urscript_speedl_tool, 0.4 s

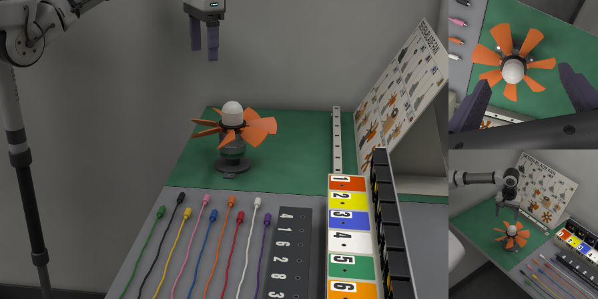R -48 343 1253, -1 100 0, -42 -1 91, 80. Base. Camera 1437, -1 42 91, 100 1 0

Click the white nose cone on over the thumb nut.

halt
